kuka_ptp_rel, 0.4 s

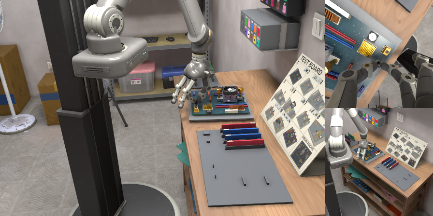R joints -72 47 -38 132 53 34 106, 350 195 66, -6 -9 -99, -68 -73 11, 6, tips 0 -15 175, 30 95 176, 0 14 178, -30 95 176. Torso joints 877. Base. Camera 713 -1104 717, -33 83 -46, 94 34 -7

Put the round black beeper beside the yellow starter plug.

PTP_REL {A1 0.51, A2 1.19, A3 1.35, A4 -0.22, A5 2.18, A6 -1.52, A7 -0.56}
GRIP(0.0)
